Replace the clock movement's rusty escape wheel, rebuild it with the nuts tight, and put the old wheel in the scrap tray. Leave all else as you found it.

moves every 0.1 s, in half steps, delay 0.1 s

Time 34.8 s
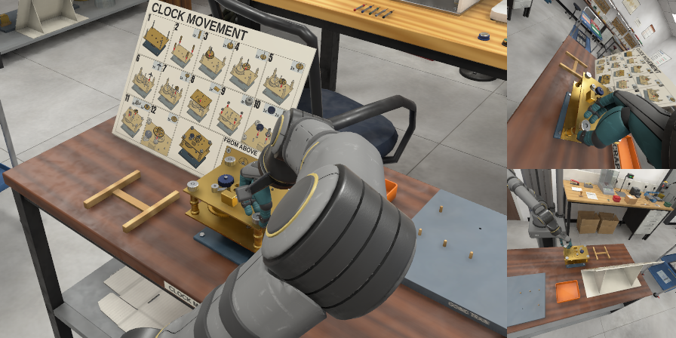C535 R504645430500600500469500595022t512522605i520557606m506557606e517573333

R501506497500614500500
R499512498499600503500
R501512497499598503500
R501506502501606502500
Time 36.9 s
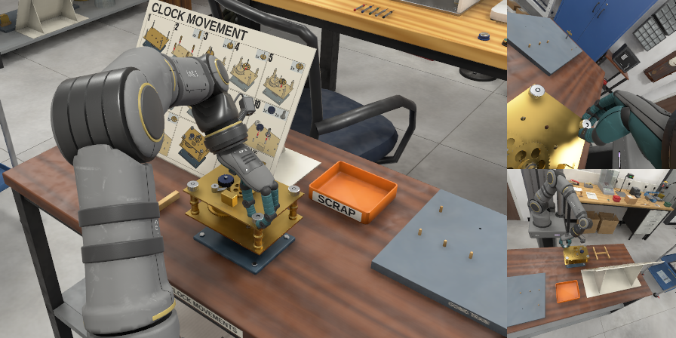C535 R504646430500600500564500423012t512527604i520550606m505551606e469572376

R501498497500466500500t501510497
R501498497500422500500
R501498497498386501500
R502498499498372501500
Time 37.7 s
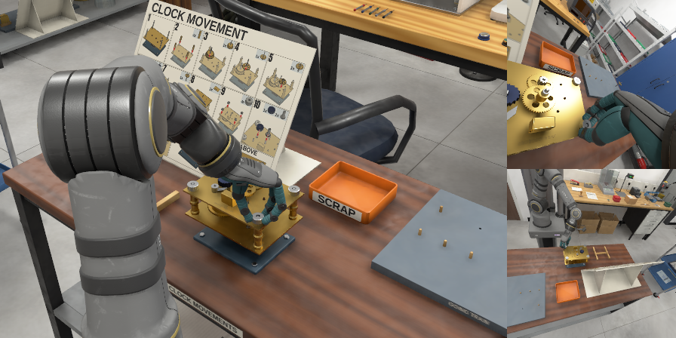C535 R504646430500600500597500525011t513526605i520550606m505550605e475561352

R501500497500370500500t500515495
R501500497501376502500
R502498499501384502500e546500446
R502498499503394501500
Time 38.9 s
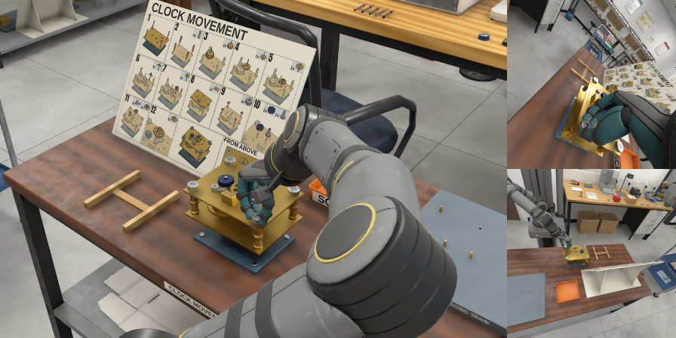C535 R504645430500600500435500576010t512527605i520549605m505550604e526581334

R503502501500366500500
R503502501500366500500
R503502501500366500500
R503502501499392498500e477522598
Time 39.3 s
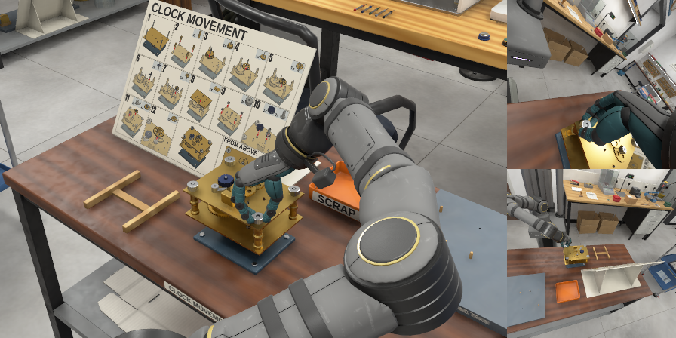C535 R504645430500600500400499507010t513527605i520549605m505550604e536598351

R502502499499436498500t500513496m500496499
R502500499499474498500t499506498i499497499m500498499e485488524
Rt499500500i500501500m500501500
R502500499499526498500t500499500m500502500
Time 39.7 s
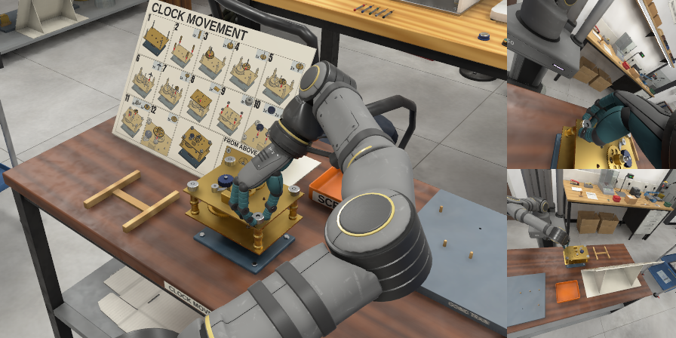C535 R504645430499600500405499469011t513526605i520549605m505549604e533600363

R503498501499570498500t500499500i500502500m500503501
R504496499501608497500t500499500i500502500m500503500
R504496499502628499500t501498500i500503500m500504500
R503494497502634499500t501497500i500503500
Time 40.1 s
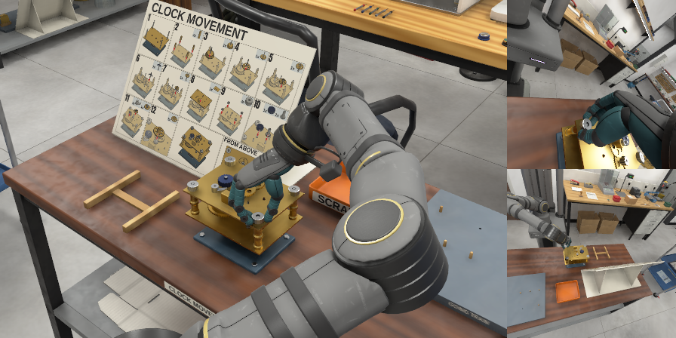C535 R504646430500600500400501509016t512524605i520552605m505552604e534597356

R503494497500636500500i500502500
R503496497500636500500
R502496499503636501500t500500499i500501501m500501501
R502496499503636501500t500501500
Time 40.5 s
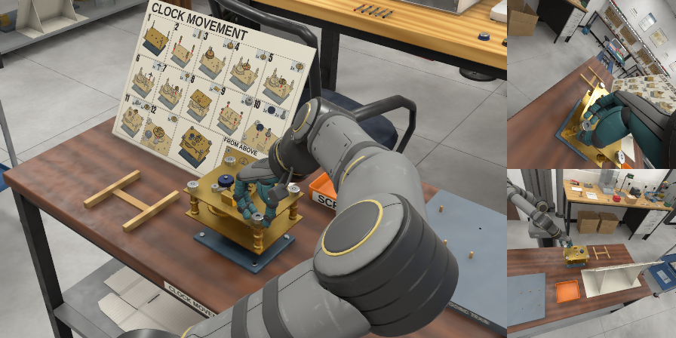C535 R504645430501600499436501577021t513521605i520555605m505555604e528583338

R502496499502636499500i500501501m500501501
R504502499502626499500i500501500e300410518
R501508497500610500500
R501512497499596503500
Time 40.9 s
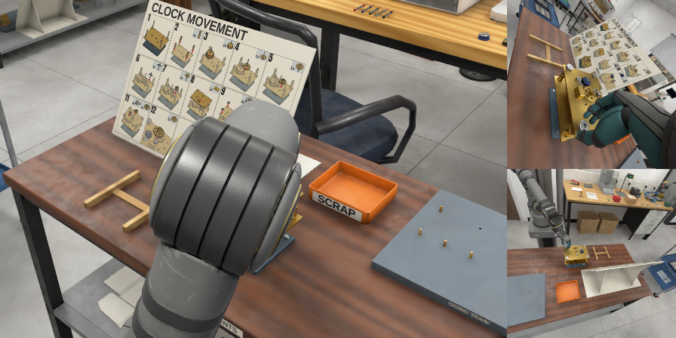C535 R504644430501600500515499599021t513522605i520556606m505556606e491561335

R501510497499594503500
R500504500500600500500
R503498503501608497500
R504496505503618497500
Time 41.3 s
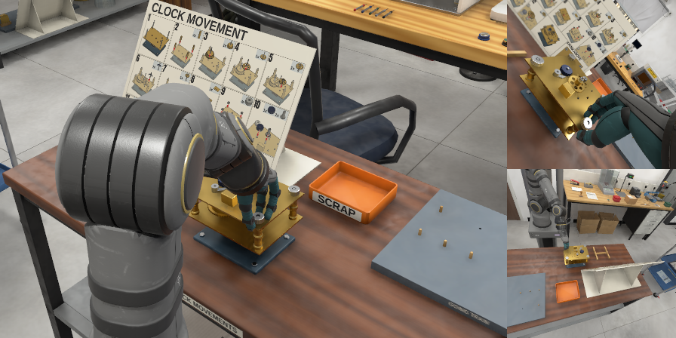C535 R504646429499600499560502580022t513522605i520556606m505556606e482560339

R503496503504626499500
R501496502502632499500
R500498500502634499500e453526601
R498498501499634498500
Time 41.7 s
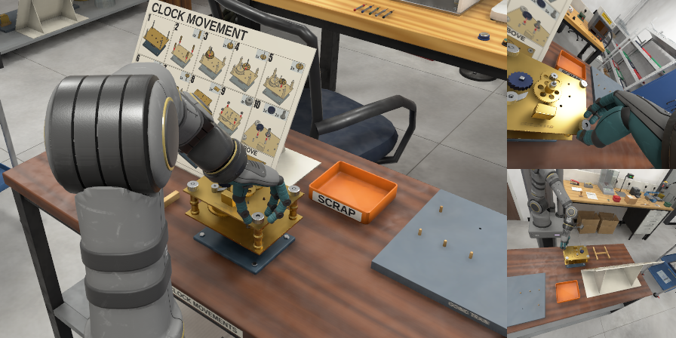C535 R505645430499600500598501519022t513522605i520556606m505556606e477561350

R498498501499634498500
R498498501500634500500
R500500500500624500500t500505500i500496500m501496500
R500500500500584500500t500506500i500494500m501494500
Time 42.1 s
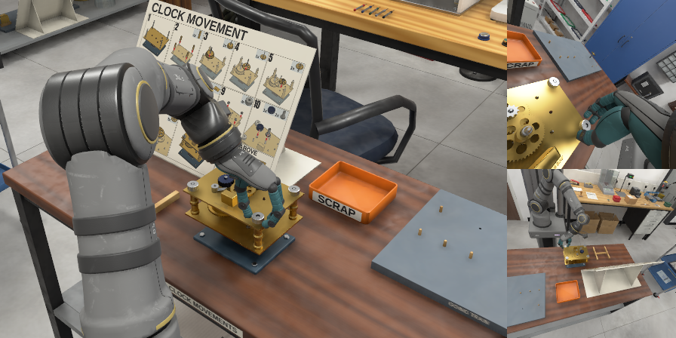C535 R504645430500600500583500444021t513522605i520556606m505556606e470568368

R500500500500542500500t499506500i500494500
Rt500500499i500494500m500494500
Rt500504499i499498499m499498499
Rt501509497i499496498m499496497
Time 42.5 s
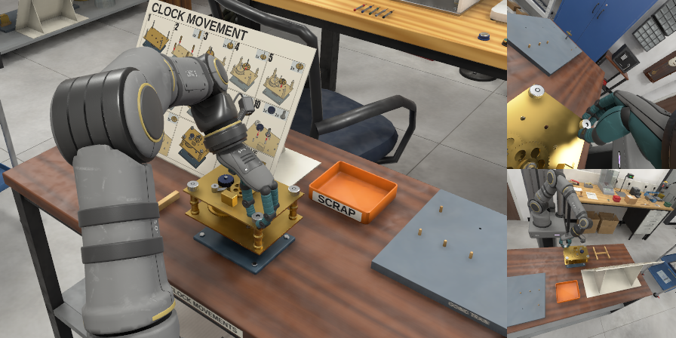C535 R504645430501600500564500423014t513525605i521551606m506551606e469572376

R502498499501500502500t502515496i499495498m499495497
R502498499t502517495i499493498m500493497
Rt502515495
hold
R504498499500474500500
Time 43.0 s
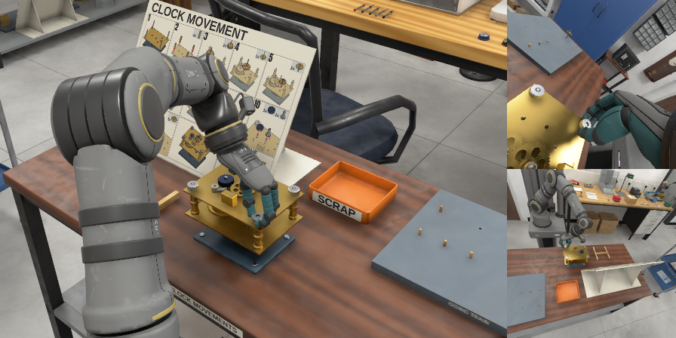C535 R504646430500600500564500423011t513527605i521551606m505551605e469572376

R504498499500432500500
R504498499500396500500
R502498499500378500500
R502498499500372500500
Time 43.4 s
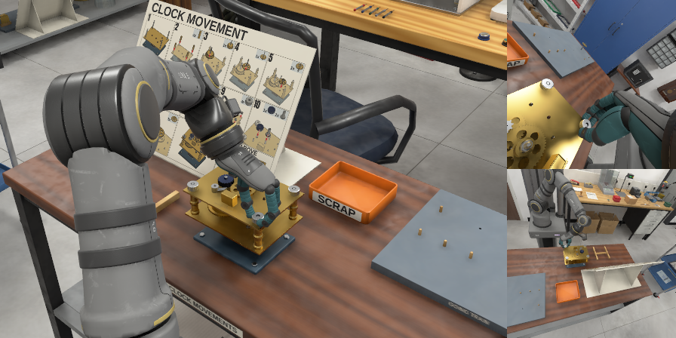C535 R504646430500600500584500446011t513527604i520551606m506550605e469568370

R502498499500370500500
R502498499500370500500
R502500499500372500500
R502500499500374500500
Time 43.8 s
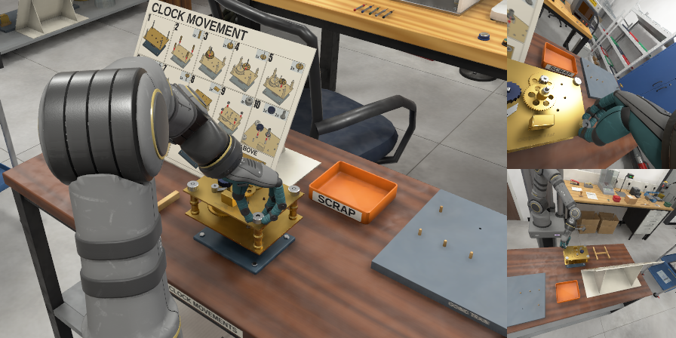C535 R504645430500600500596500528011t513527604i521551606m505549605e477560349

R500500500500378500500
R500500500500384500500e539498444
R500498500500394500500
R501498502503402501500t499514496i498491497m500495498e567508468
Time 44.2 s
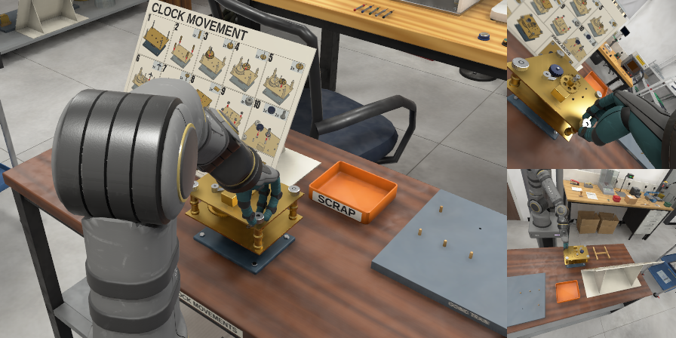C535 R504645429500600499561501579011t514527604i521551606m505550605e481559340

R503496501503402501500
R503498501501394502500
R503500501500386500500t501512496i498493497
R502504499498378501500t501513496i498492497
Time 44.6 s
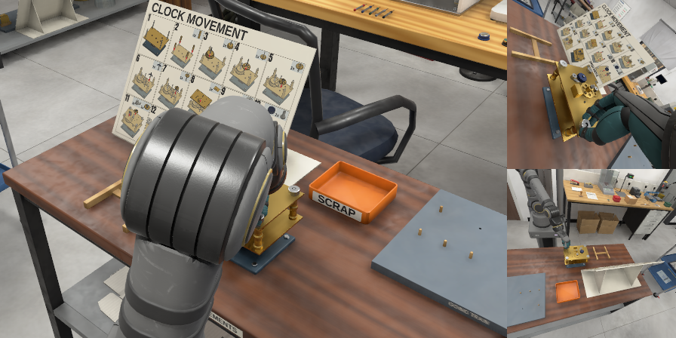C535 R504645430500600501506499600011t512527605i520551606m506550606e497562334

R500504500498374501500t501514495
R500504500498370501500
R502502499500382500500
R502500499500408500500
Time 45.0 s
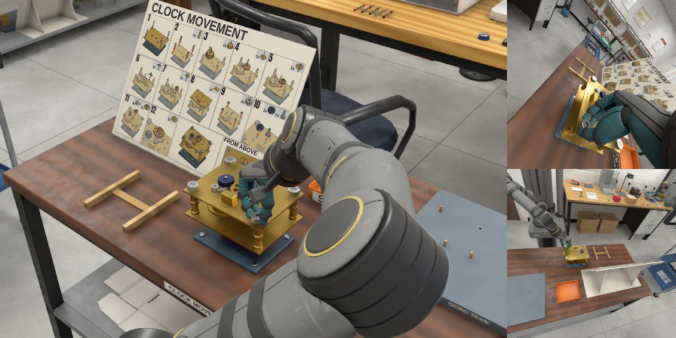C535 R504645430500600500438500579011t512527604i520551605m506550605e527581335

R502498499500432500500
R500494500500446500500
R500492500500458500500
Rt502509497i499494498m499496498
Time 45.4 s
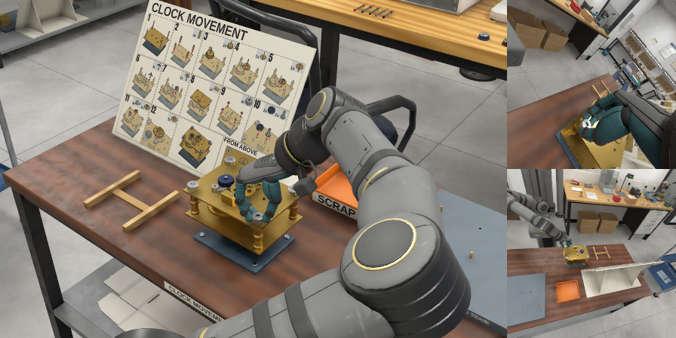C535 R504645430500600500409500541011t512527604i520551605m506550605e535593344

R502496499500490500500
hold
hold
hold
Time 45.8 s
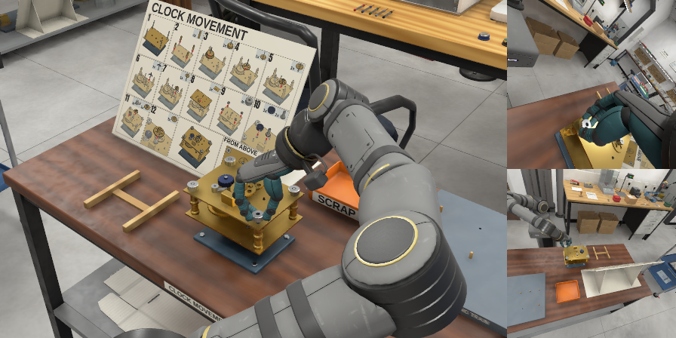C535 R504644430500600500405500531011t513527604i520551605m505550605e535594347

hold
hold
R500500500
R498498501t501511497i499493498
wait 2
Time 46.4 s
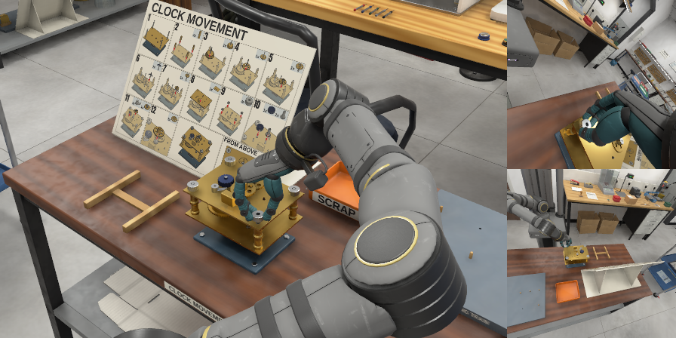C535 R504644430500600500405500531011t513527604i520551605m505550605e535594347

Rt501512497
Ri498493497
Ri498492497
Rt501513496m500496498
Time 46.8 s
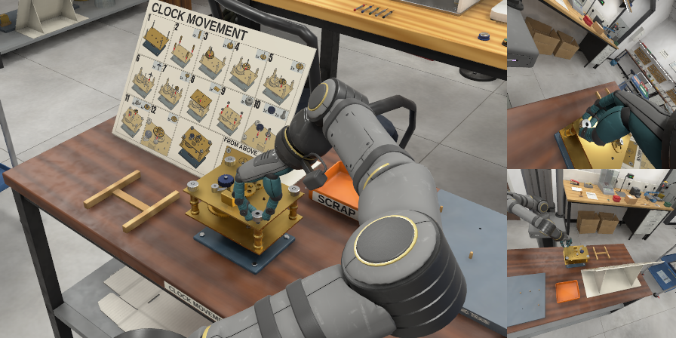C535 R504644430500600500405500531011t513527605i520551605m505550605e535594347

R500486500
R504470499500502500500
R527468493500518500500
R556480484500542500500t502514495m500495498
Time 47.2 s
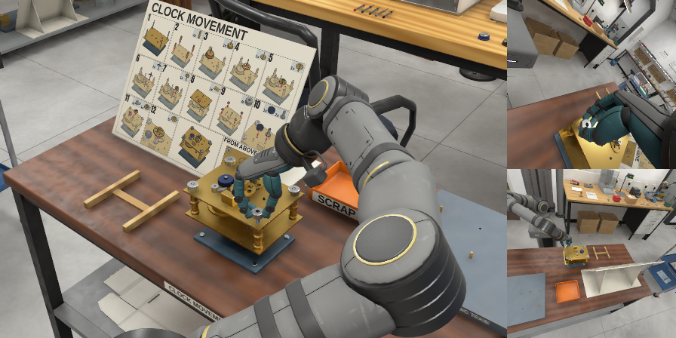C535 R504642430500600500405500531011t512527605i520551605m505550605e535594347

R587500476500568500500
R600520472500586500500
R581558478500596500500
R548596487500600500500
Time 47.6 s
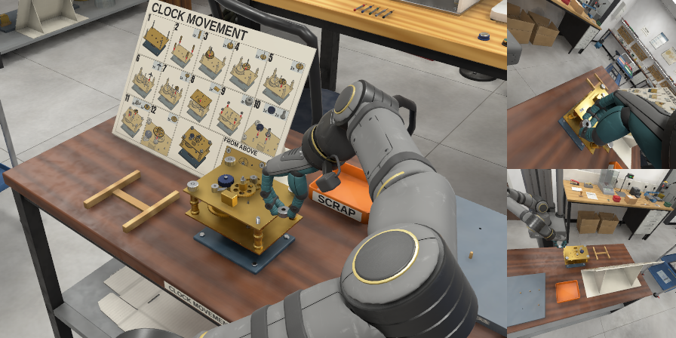C535 R516641427500600500420500560010t512528604i520551605m505550605e533590336

R519620494500598500500
R505626496500592500500
R501604497502572499500
R499578498502548499500
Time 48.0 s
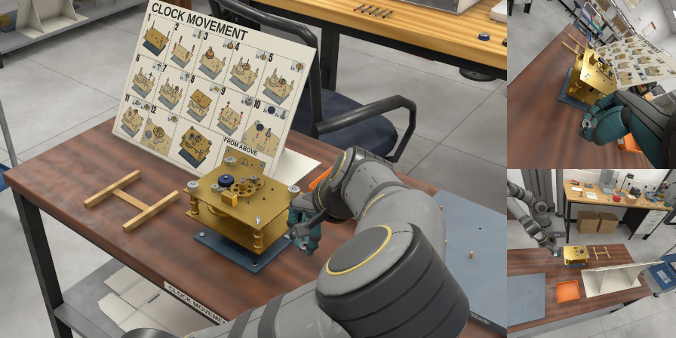C535 R522659425500600499466501594010t513528604i520551605m505550605e527582330

R499554498502526499500
R499540498
R500526500
R500514500
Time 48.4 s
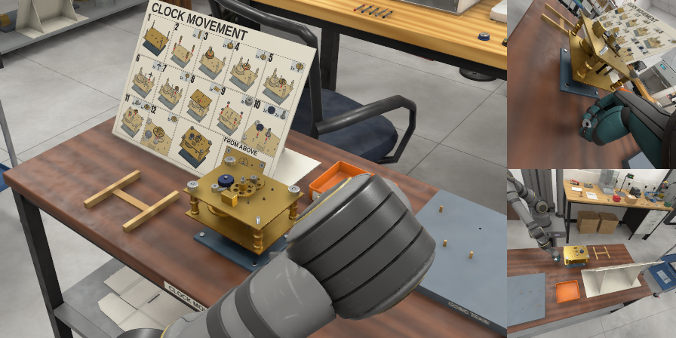C535 R522670425500600500487500599010t513528604i520551605m505550605e522577337

hold
hold
Rt501510497i499493498m500496499
Rt500504499i499497499m500499499
